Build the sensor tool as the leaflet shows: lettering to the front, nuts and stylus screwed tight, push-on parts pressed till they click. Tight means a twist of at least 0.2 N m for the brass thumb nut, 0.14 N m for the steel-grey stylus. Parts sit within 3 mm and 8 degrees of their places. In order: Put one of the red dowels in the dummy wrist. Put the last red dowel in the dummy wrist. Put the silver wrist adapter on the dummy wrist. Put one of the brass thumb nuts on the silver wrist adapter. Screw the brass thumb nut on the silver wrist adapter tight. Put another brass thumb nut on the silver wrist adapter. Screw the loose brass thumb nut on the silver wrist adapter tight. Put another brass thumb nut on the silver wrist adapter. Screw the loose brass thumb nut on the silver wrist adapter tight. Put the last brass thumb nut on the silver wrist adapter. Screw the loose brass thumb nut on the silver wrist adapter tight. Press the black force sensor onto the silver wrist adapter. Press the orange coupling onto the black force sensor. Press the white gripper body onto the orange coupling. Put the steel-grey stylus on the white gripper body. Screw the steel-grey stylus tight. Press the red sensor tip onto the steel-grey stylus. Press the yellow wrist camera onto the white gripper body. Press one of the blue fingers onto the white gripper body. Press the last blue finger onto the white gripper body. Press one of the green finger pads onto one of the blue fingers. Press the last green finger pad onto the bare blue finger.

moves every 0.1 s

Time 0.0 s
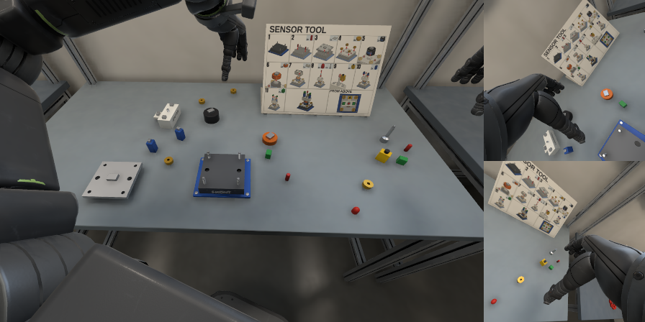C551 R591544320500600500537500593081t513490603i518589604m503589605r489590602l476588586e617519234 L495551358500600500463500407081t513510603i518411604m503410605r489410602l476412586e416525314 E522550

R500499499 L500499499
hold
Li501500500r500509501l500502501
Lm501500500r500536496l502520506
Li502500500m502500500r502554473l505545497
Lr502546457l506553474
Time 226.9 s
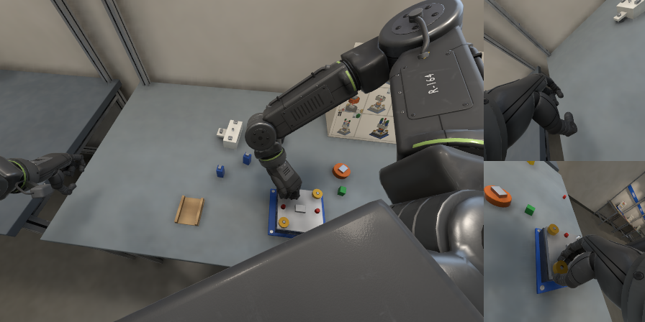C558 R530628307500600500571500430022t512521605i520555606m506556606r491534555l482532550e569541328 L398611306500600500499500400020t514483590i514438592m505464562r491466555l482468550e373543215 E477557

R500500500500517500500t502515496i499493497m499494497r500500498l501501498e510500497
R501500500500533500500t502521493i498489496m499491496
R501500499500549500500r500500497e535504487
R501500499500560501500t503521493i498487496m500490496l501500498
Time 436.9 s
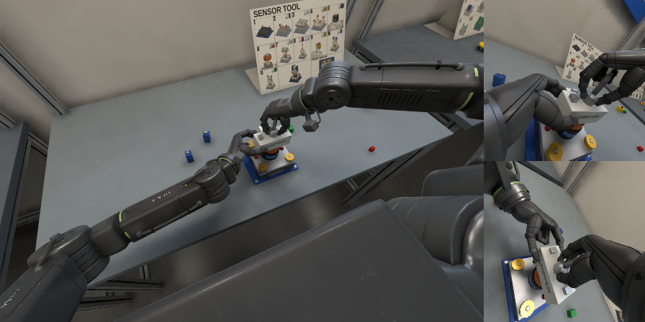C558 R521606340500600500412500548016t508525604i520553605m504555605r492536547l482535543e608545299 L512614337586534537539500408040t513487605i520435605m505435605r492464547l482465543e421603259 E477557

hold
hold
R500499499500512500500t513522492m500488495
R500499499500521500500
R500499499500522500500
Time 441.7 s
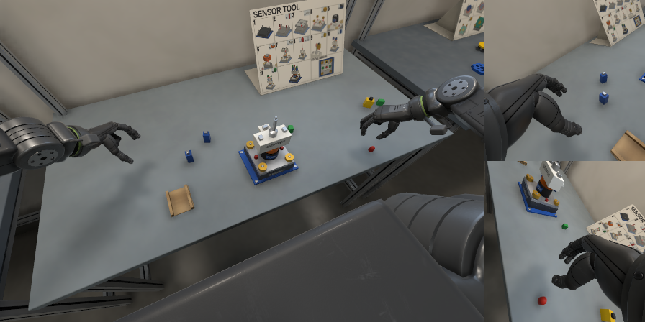C558 R603621350498600500412498548032t512517605i520562606m505562605r492534555l482533550e620563270 L424607327537593504510501401066t512500604i520422605m505421606r492466556l482467550e378537240 E477557

R539530504e495484528 L429503493498508523500
R525520502e496488521 L430505492499508523500
L432506493500508522500
R505503500 L442509493500507519500
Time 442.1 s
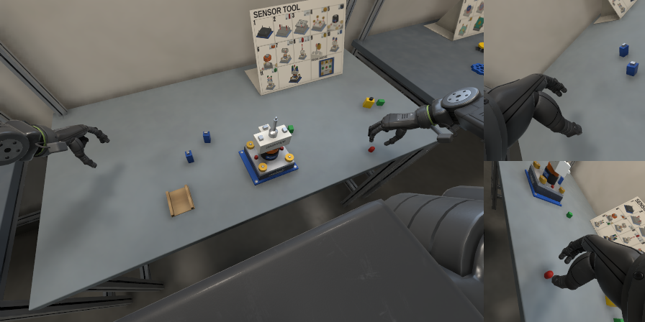C558 R613629351499600500411499546032t512517605i520562606m505562605r492534555l482533550e619559277 L404608325517599501503500400066t512500604i520422605m505421606r492466556l482467550e376539233 E477557

L453510494500506516500
L470509496e498508495
hold
L494502498
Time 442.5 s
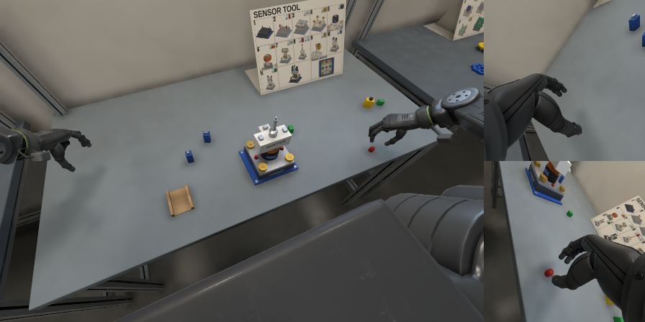C558 R614630352499600500411500546032t512517605i520562606m505562605r492534555l482533550e619559277 L389611323501600500496500400066t512500604i520422605m505421606r492466556l482467550e375541231 E477557

hold
hold
hold
R499507499
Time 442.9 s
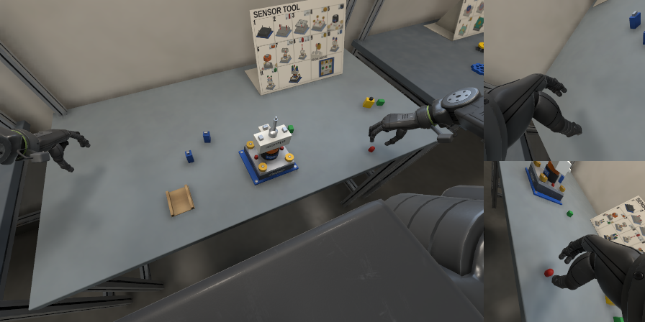C558 R614630352499600500411500546032t512517605i520562606m505562605r492534555l482533550e619559277 L389611323500600500496500400066t512500604i520422605m505421606r492466556l482467550e375541231 E477557

R499515499501500499500e498493512
R499522500e495486520
R499525499
R500523499
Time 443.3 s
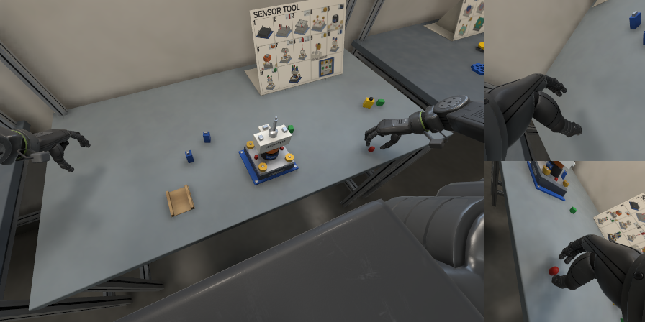C558 R613637352500600500411500546032t512517605i520562606m505562605r492534555l482533550e618556282 L389611323500600500496500400066t512500604i520422605m505421606r492466556l482467550e375541231 E477557

R500519499
R500512499
hold
hold
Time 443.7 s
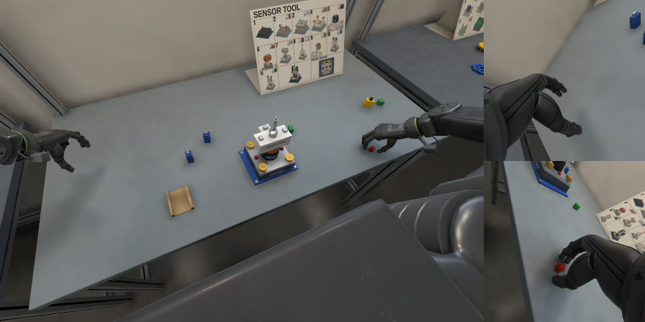C558 R613641352500600501411500546032t512517605i520562606m505562605r492534555l482533550e616554287 L389611323500600500496500400066t512500604i520422605m505421606r492466556l482467550e375541231 E477557

hold
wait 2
Rt500505500i500493500m501496501
hold
Rt500505500i500493499m500496500
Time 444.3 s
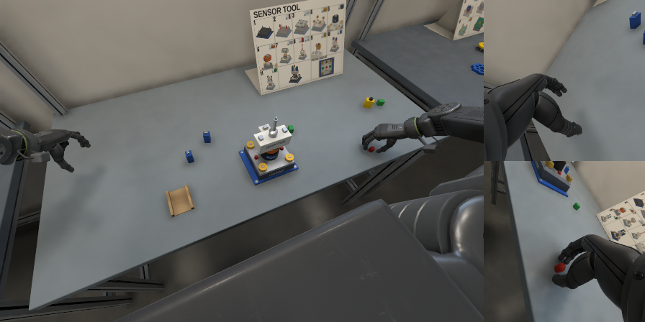C558 R613641352500600501411500546026t513520605i520557606m505559606r492534555l482533550e616553287 L389611323500600500496500400066t512500604i520422605m505421606r492466556l482467550e375541231 E477557

Rt500505500i499493500m500494500
Rt500505500i500494500m500494500
Ri500495500m500495500
Rt500505500i500493500m500494500
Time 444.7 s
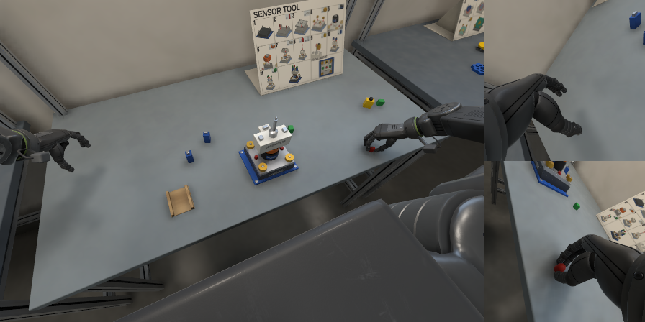C558 R613641352500600501411500546014t513525605i520550606m505553606r492534555l482533550e616553287 L389611323500600500496500400066t512500604i520422605m505421606r492466556l482467550e375541231 E477557

Rt500505500i500493500m500494500
Rt500500499i499499500m500494500
Rt500503499i499496498m500498499
Rt501511497i498494498m500497498
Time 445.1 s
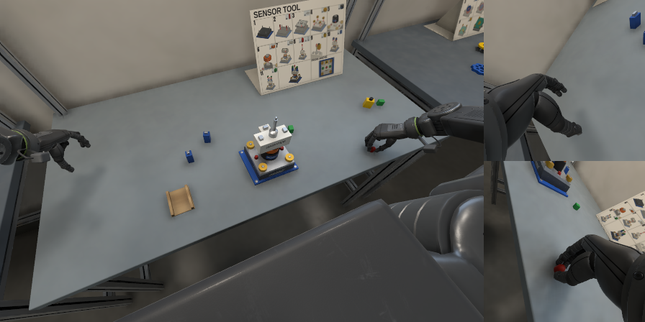C558 R613641352500600501411500546011t512525605i520548607m505549606r492534555l482533550e616554287 L389611323500600500496500400066t512500604i520422605m505421606r492466556l482467550e375541231 E477557

Rt502517495i498491497m499496497r500500497l501500498
R498498498t502516496i499492498
R494490498t502514496i498492497m499494497
R487480497m500494497r500500498l501500498
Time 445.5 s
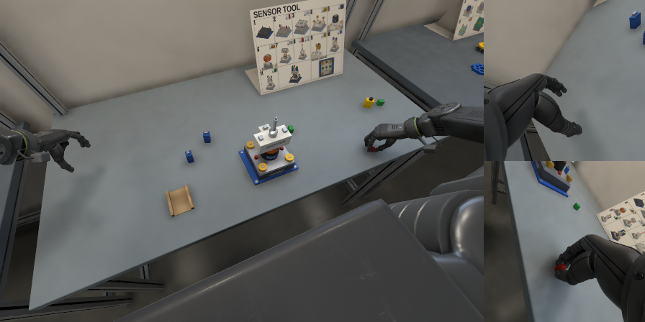C558 R613641352500600501411500546008t512527605i521547606m505549605r492534553l482533548e616554286 L389611323500600500496500400066t512500604i520422605m505421606r492466556l482467550e375541231 E477557

R473467496500500500500i498492497m500493497r500500498e513501468
R460458494t503514496r499500498l500500498
R449453493t503514495i498491497r499500498l500500498
R442451493t503516494i497491496m500492496r500500498
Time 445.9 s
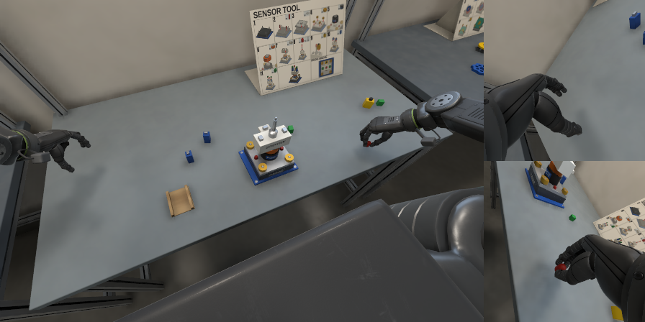C558 R605632351500600500411500546008t512528605i521546606m505549605r492534551l483533546e620554276 L389612323500600500496500400066t512500604i520422605m505421606r492466556l482467550e375541231 E477557

R439452492t502517494i497490496r500501498l500500498
R437453492500500500500r500501498
R436455491l500501499
R435456491r500501499l500501499
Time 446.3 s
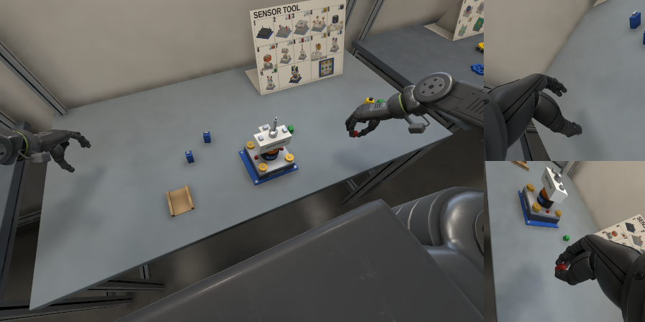C558 R584615349502600501411501546007t512528604i521546606m505549605r492535548l482533544e621552270 L389612323500600500496500400066t512500604i520422605m505421606r492466556l482467550e375541231 E477557

R434457490
R433458490e497498513
R433459491
R433459491500500500500r499501499l500501499
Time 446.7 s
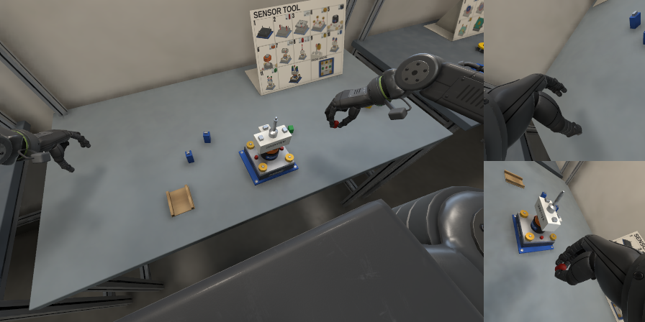C558 R566603346502600500411501546007t512528604i521546606m505549605r492535548l482534543e621551273 L389612323500600500496500400066t512500604i520422605m505421606r492466556l482467550e375541231 E477557

R432460491
R432462491
R431465490
R431468490
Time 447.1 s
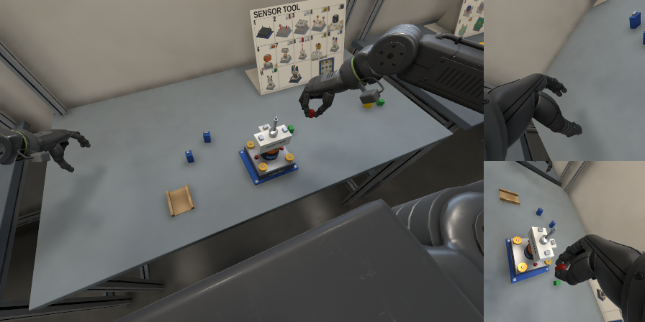C558 R542590344503600500411502546007t512528604i521546606m505549605r491536547l482535542e617548285 L389611323500600500496500400066t512500604i520422605m505421606r492466556l482467550e375541231 E477557

R435477490
R442487492
R460501494
R477510496
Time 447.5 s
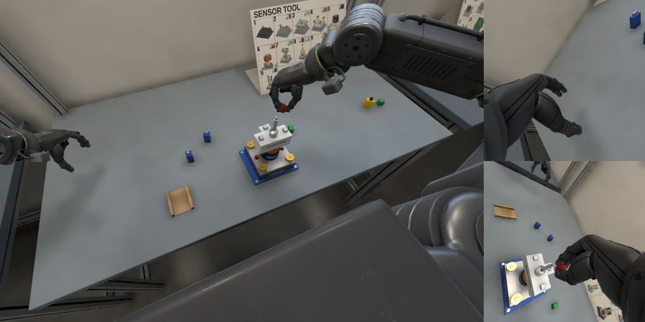C558 R523584341503600500411502546007t512528604i521546606m505549605r491536547l482535542e610546298 L389611323500600500496500400066t512500604i520422605m505421606r492466556l482467550e375541231 E477557

R491511497
hold
R500503498
hold
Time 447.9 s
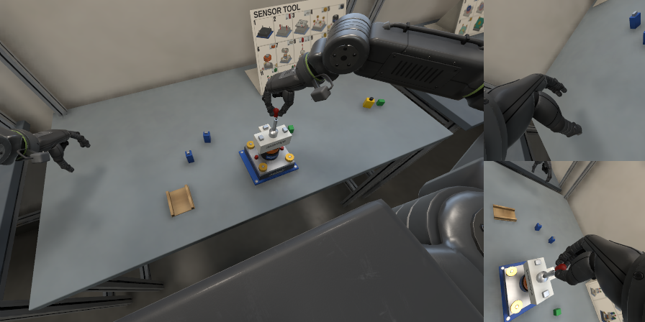C558 R521587341502600500411502546007t512528604i521546606m505549605r491536547l482535542e609547300 L389611323500600500496500400066t512500604i520422605m505421606r492466556l482467550e375541231 E477557

hold
hold
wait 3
R501499500
hold
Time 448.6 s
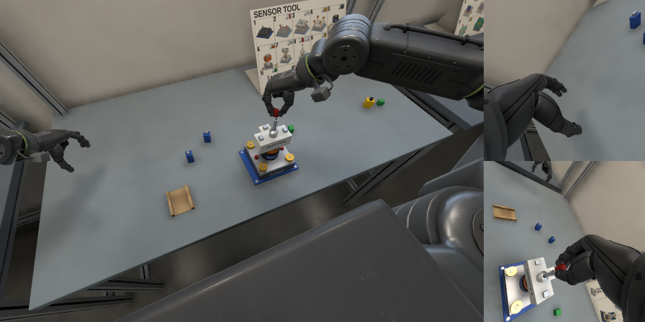C558 R521587341502600500411502546007t512528604i521546606m505549605r491536547l482535542e609547300 L389611323500600500496500400066t512500604i520422605m505421606r492466556l482467550e375541231 E477557

hold
R501500499
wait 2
R502500497
R503501497499500500500
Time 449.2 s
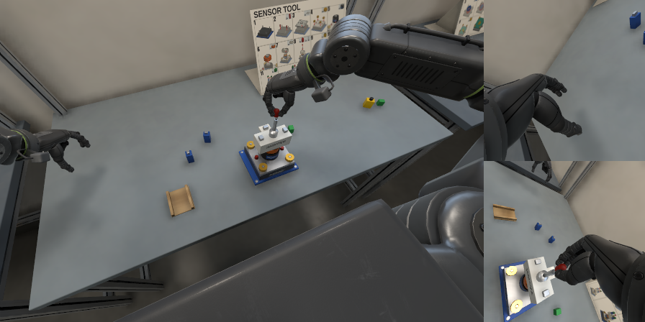C558 R521588341502600500411502546007t512528604i521546606m505549605r491536547l482535542e609547299 L389611323500600500496500400066t512500604i520422605m505421606r492466556l482467550e375541231 E477557

R503501497
R502502498
R501502498
R500503498
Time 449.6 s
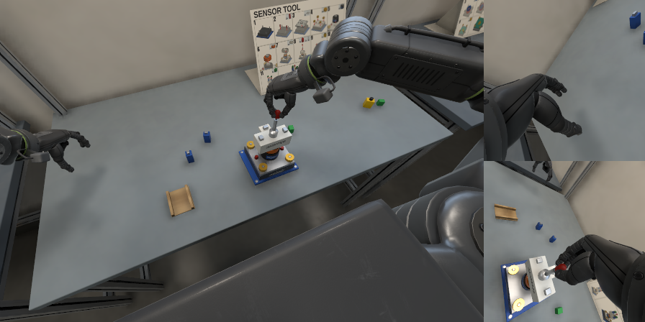C558 R522588340502600499411502546007t512528604i521546606m505549605r491536547l482535542e609547299 L389611323500600500496500400066t512500604i520422605m505421606r492466556l482467550e375541231 E477557

R500503499
R500503499
R501503499
R501503499
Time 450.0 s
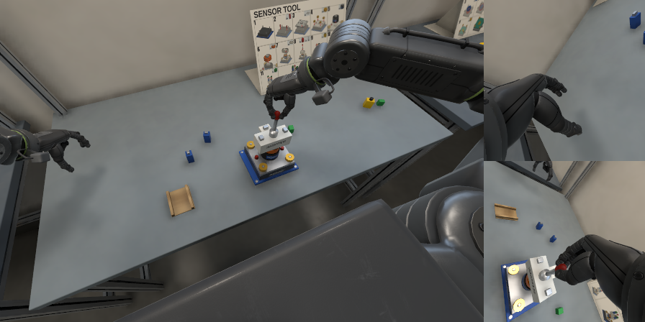C558 R522589340502600499411502546007t512528604i521546606m505549605r491536547l482535542e609547299 L389611323500600500496500400066t512500604i520422605m505421606r492466556l482467550e375541231 E477557

R501503499
hold
hold
hold
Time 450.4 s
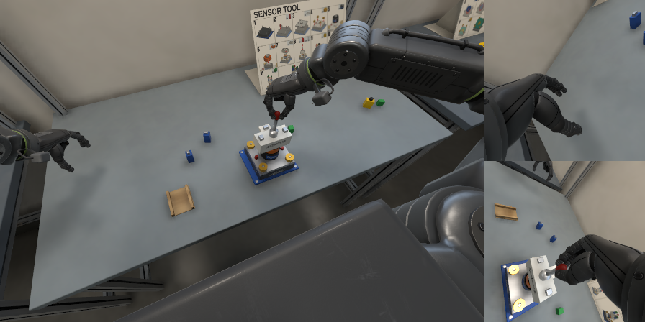C558 R522590340502600499411502546007t512528604i521545606m505549605r491536547l482535542e609547299 L389611323500600500496500400066t512500604i520422605m505421606r492466556l482467550e375541231 E477557

hold
R500501500
hold
R499501499
hold
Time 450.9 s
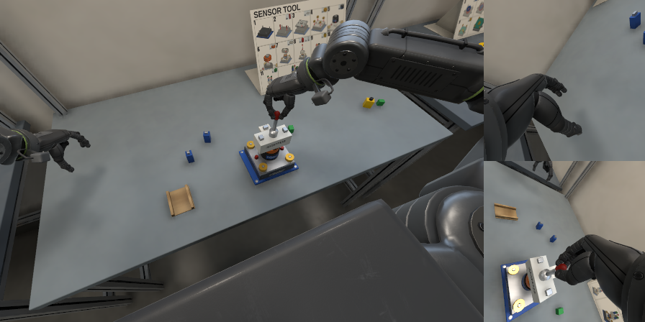C558 R522590341502600499411502546007t512528604i521545606m505549605r491536547l482535542e609547299 L389611323500600500496500400066t512500604i520422605m505421606r492466556l482467550e375541231 E477557

R500501498
R501501497
R502501497
R502501498
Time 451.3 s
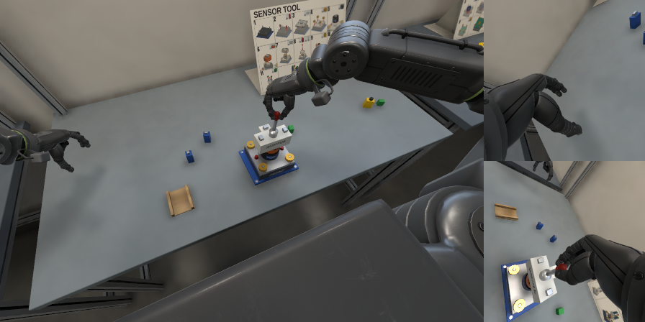C558 R522590340502600499411502546007t512528604i521545606m505549605r491536547l482535542e609547299 L389611323500600500496500400066t512500604i520422605m505421606r492466556l482467550e375541231 E477557

R503501499
hold
R502501500
R502501501
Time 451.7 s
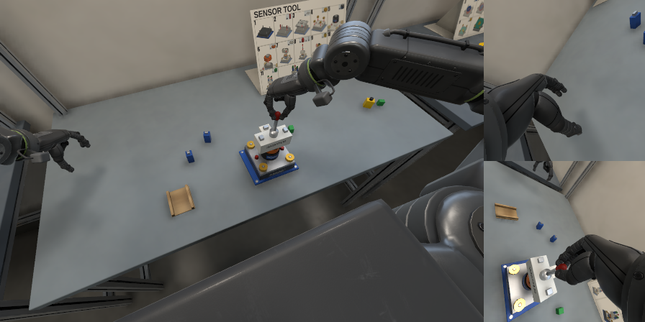C558 R522590340502600499411502546007t512528604i521545606m505550605r491536547l482535542e610547298 L389611323500600500496500400066t512500604i520422605m505421606r492466556l482467550e375541231 E477557

R501501501
R500501501
hold
R500501500
